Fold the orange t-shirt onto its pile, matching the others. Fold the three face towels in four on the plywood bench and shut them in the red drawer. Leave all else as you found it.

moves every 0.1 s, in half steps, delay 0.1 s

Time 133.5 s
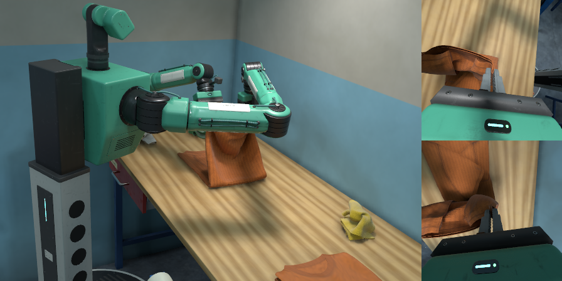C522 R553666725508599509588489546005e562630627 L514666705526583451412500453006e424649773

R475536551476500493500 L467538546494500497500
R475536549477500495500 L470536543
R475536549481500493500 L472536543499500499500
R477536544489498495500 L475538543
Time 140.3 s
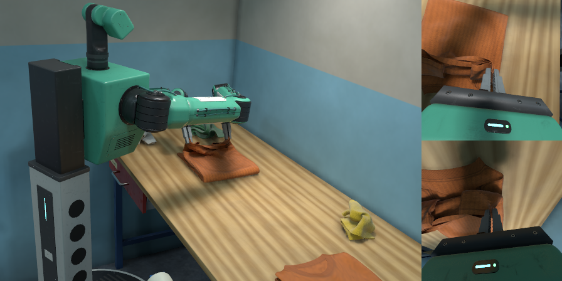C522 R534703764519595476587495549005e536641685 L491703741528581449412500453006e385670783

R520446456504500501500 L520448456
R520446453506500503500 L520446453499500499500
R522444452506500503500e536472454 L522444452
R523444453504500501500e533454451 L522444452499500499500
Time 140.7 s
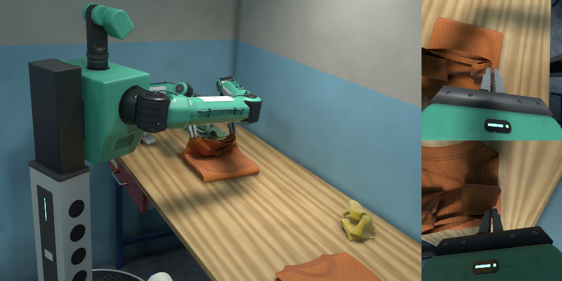C522 R538692755519596478587494549005e545637674 L496692732528580448412500453006e393667783

R522446452504500501500e530450454 L522444454497500497500
R520444453504500501500 L522446454e542476494
R520446453504500504500 L520446453
R522442454504500504500e522460449 L522444454499500499500
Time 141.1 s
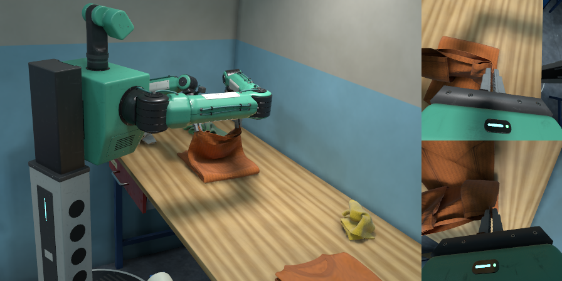C522 R543681745518597482587493549005e552628663 L501681722529579447412500453006e401663781

R520448453504500501500e519456449 L520448453
R520448456507500501500e518470450 L518448456
R519452457509500503500e516482449 L516450457
R518452459509500503500 L519452460
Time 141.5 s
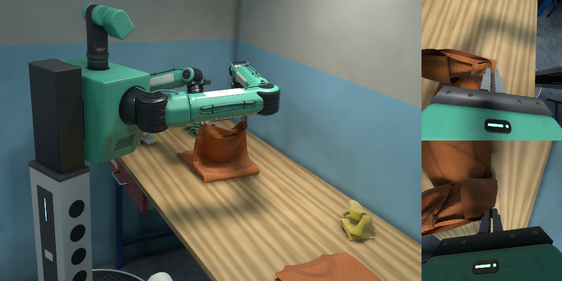C522 R548669735516598486587492549005e557620651 L506669713529579446412500453006e411656779

R518454459509500503500 L519454457
R518452459509500503500 L519452457
R516452457509500503500 L518454459
R516454457509500503500 L516454460
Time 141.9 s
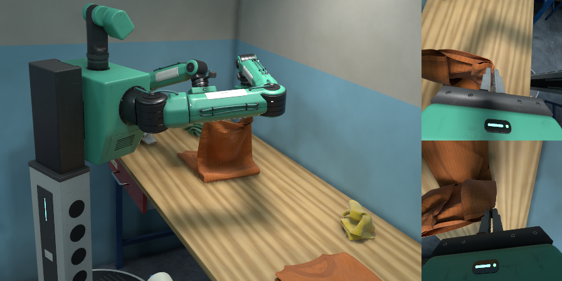C522 R553659726514599493587491548005e560617638 L511659704529579446412500453006e420650775

R518452459509500503500 L518454459
R518454459507500504500 L518452459
R518458459507500504500 L518458459
R519482457507500501500 L516484457
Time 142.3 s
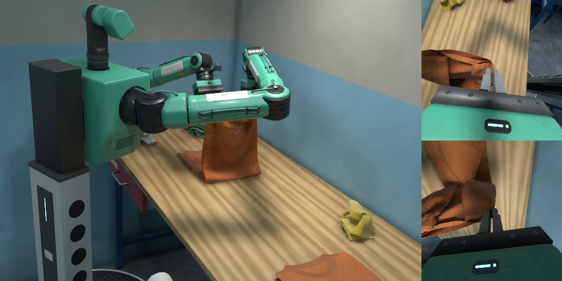C522 R557650717512599500587490548005e562615627 L516650695529579446412500453006e428644771

R518510456504500501500 L518512456501500501500
R518526456503500503500 L518524456504500501500
R516524460503500503500e501514450 L516522460504500501500
R508514474e499506469 L508514474
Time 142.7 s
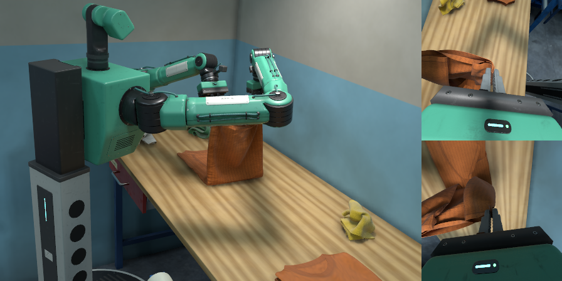C522 R562650708510599504588490547005e562617615 L520650685528580447412500453006e435642765

hold
hold
hold
hold
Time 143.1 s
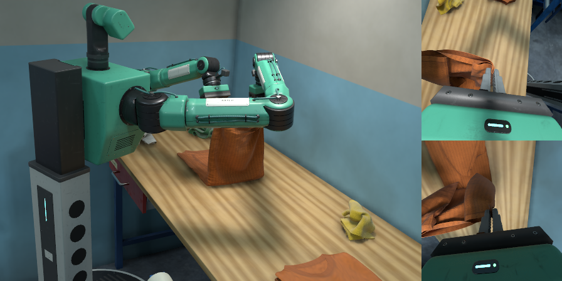C522 R564652705509599504588490547005e562618611 L521652682528581448412500453006e437642763

R497498497
R497498497501500499500
R496498499 L497498500
R496498499
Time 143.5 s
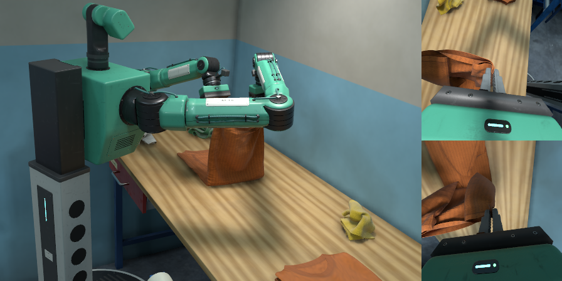C522 R564652705509599505588489547005e562618611 L522652682528581448412500453006e437642763

hold
hold
hold
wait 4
R488508519496500499500 L486510517496500499500
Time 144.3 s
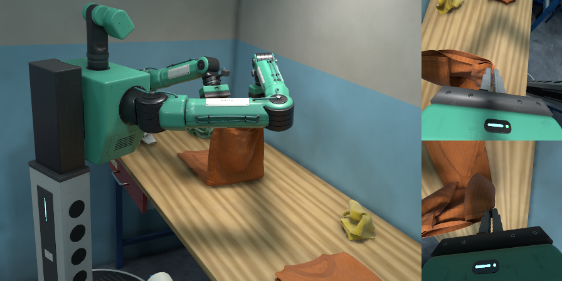C522 R564653705510599505588489547005e562618611 L522652682528581448412500453006e437642763

R479520539490500496500 L475522537491500494500
R474528550487500496500 L471528550489500495500e450542538
R473528551489500495500 L471528550489500495500
R475526546489500495500 L472528543489500495500
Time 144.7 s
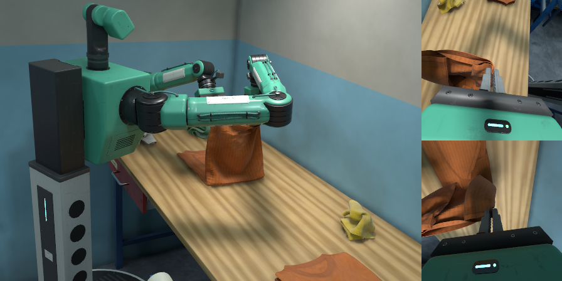C522 R560657713512599498587491548005e562618620 L517657690530576443412500453006e430648768

R477526541489500495500 L472528540490500493500
R475534546489500495500e490500574 L472534543491500494500
R475540549487500493500 L471540547491500494500
R474542550487500493500 L473544549490500496500
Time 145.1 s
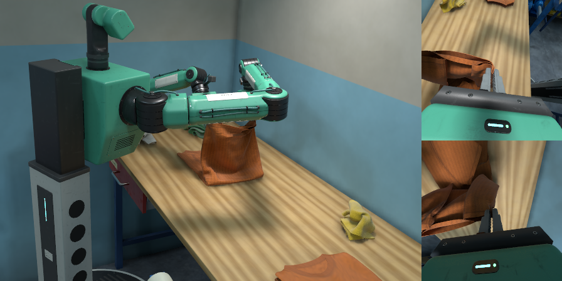C522 R555665723515598489587492548005e561619635 L512665700534571438412500453006e418658774

R473544549486500495500 L473544549490500496500
R474544547486500495500e475494581 L473544546493500496500
R475544546486500492500e470488580 L473546546493500496500
R475544546487500493500e469504576 L471548544
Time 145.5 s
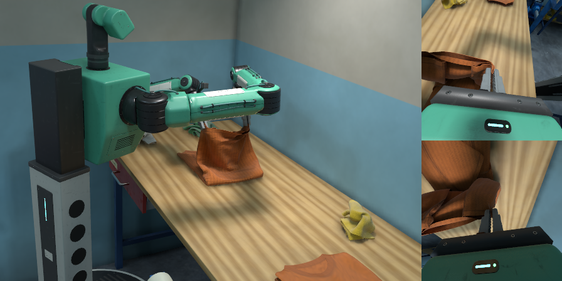C522 R550675734520596478587493549005e557620651 L507675710536565433412500452006e406668777

R474550544489500495500 L474550544497500497500
R477550544489500495500 L475550543497500497500
R477550544487500493500 L475552543
R475550543487500493500 L475552543499500499500
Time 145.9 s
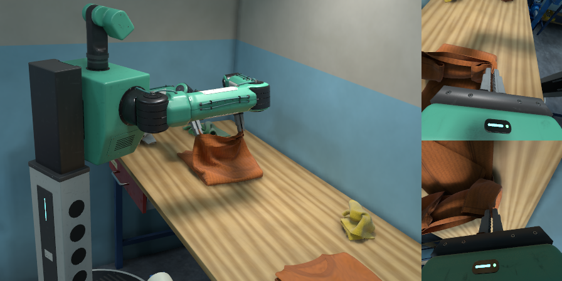C522 R545686743523592469587495549005e550622667 L501686720537563431412500453006e395676778

R477550541489500495500 L475552543497500497500
R481544534493500496500 L478544534
R484536529497500497500 L483536526500500500500e477506500
R486530523499500499500 L486530520
